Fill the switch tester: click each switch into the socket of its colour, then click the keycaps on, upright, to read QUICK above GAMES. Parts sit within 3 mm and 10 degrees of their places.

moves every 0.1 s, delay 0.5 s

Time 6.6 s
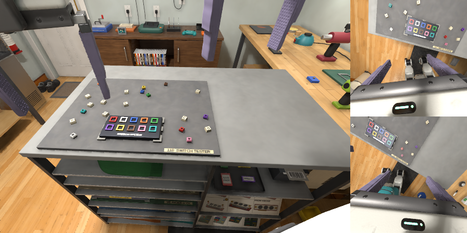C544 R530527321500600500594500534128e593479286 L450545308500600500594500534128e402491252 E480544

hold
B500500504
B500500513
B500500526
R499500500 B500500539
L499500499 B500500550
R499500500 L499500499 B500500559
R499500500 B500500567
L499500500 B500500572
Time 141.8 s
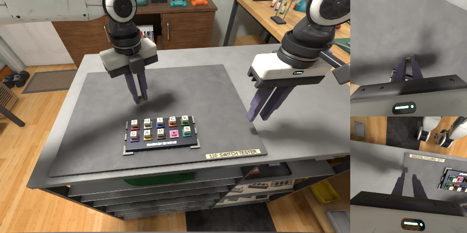C552 R554583316500600500401500489027e618527278 L473590340500600500583500555017e412513297 E500552

L532500463500516500500
L527500469500514500500
R500500500 L520501477499510500500
L512503486499506499500
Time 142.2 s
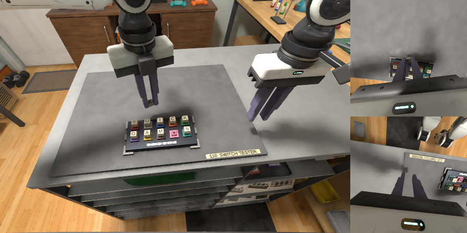C552 R554583316500600500401500489027e618527278 L484583327500600500593500537017e415508296 E500552

L505510494
L501513498
L500509500
hold
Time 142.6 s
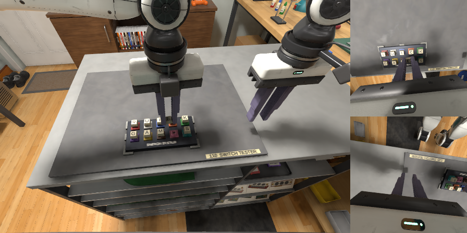C552 R554583316500600500401500489027e618527278 L497583312499600501599500515017e423505297 E500552

hold
L500501500500501504500
L501503500500502507500
L501504500501501506500
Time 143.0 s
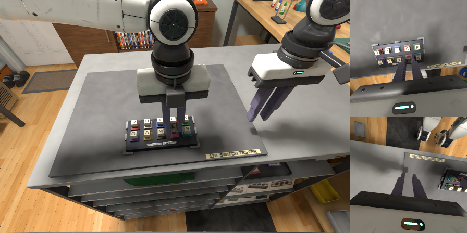C552 R555583316500600500401500489027e618527278 L499587309500600500599500512017e425507298 E500552

L500505500
L499506500500500500500
L499508500
L500510501
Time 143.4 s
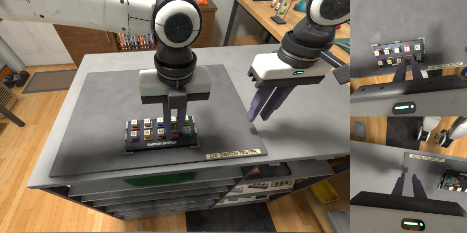C552 R555583316500600500401500489027e619527278 L499587309497600500599503511017e427507299 E500552

L500511500
L500512500
L500512500
L500507500
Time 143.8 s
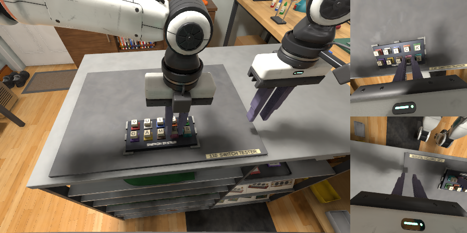C552 R555583316500600500401500489027e619527278 L499590309493600500599507510017e431508300 E500552

L500502500e500498499
L500500500e500496499
L500498500
hold
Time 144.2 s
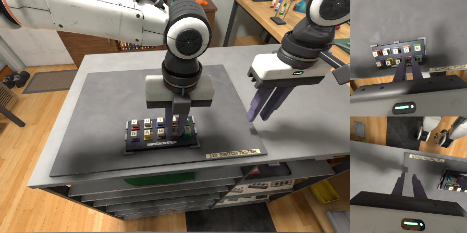C552 R555583316500600500401500489027e618527279 L499591310493600501599507510017e431509300 E500552

hold
L500498500500500500510
L500498500500500500509
hold
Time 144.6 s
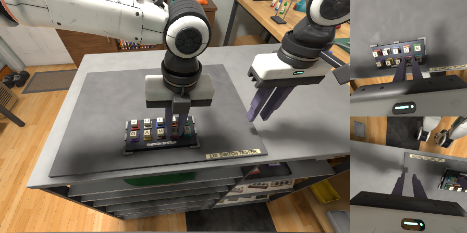C552 R555583316500600500401500489027e618527278 L499591309493600500599507510017e431508300 E500552

hold
hold
hold
L500495500
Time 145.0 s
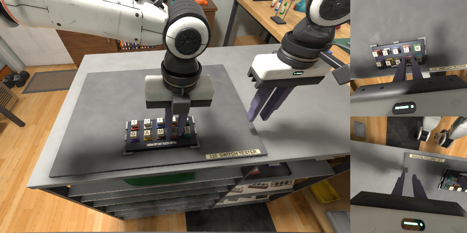C552 R555583316500600500401500489027e618527278 L499591309494600500599506510017e431508300 E500552

L500486500
L493479500500500500524
L481477500
L466477500500500498500
L452477500
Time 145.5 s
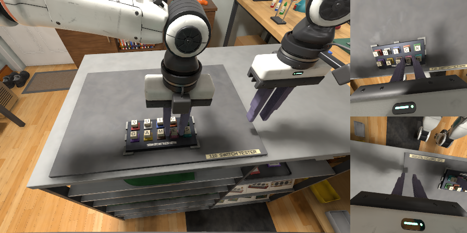C552 R555583316500600500401500489027e618527278 L499590309493600500599507510026e431508300 E500552

L443481500500500498500e443496476
L440488500499500498500e442502472
L442495500499500498500e446509470
L447499500499500499500e454512471
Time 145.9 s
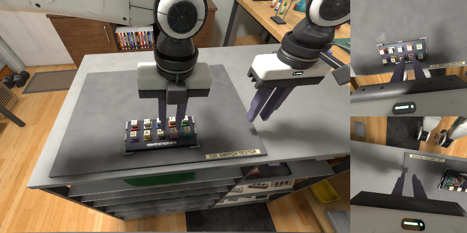C552 R554583316500600500401500489027e618527278 L496582309494600501599506510032e426504298 E500552

L457500500499500499500e465511475
L470500500
L483501500
L493501500
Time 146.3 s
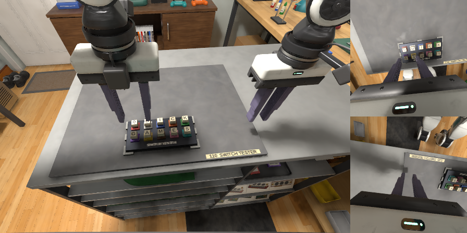C552 R555583316500600500401500489027e618527278 L473574309498600501599502510050e402503288 E500552

hold
hold
hold
hold
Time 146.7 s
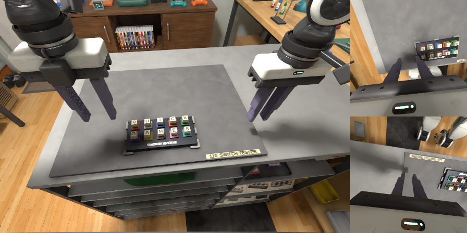C552 R555583316500600500401500489027e619527278 L454574309501600500599499510050e386508277 E500552

hold
hold
hold
hold
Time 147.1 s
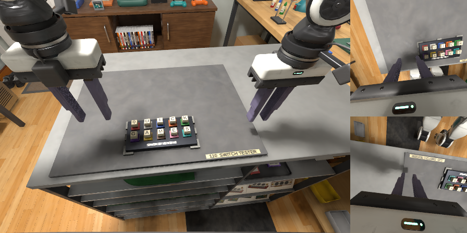C552 R555583316500600500401500489027e618527278 L452574309500600500599500510050e385508276 E500552

hold
hold
hold
hold
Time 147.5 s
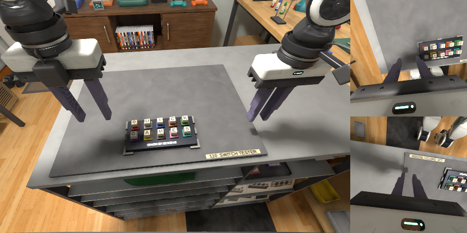C552 R555583316500600500401500489027e618527278 L452574309500600500599500510050e385508276 E500552

hold
hold
hold
hold
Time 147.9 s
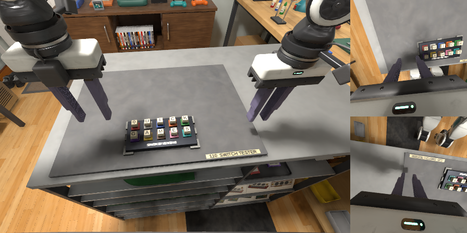C552 R555583316500600500401500489027e618527278 L452574309500600500599500510050e385508276 E500552

done
